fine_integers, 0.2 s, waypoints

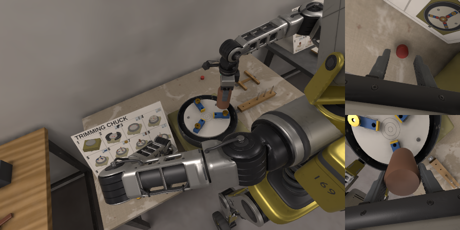R 376 17 297, -1 -1 -100, 84 -54 0, 58. L 299 356 45, 0 0 -100, 27 -96 0, 46. Base. Camera -45 385 895, 57 -16 -80, -42 -90 -12
37646,1694,29749,27546,15083,-142,5761,29858,35573,4493,-31132,-4213,-63,4572,0,0,0

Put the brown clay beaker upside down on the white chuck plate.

38987,6161,30923,27147,15841,6,5291,29842,35576,4500,-31133,-4020,-46,4572,22,0,0
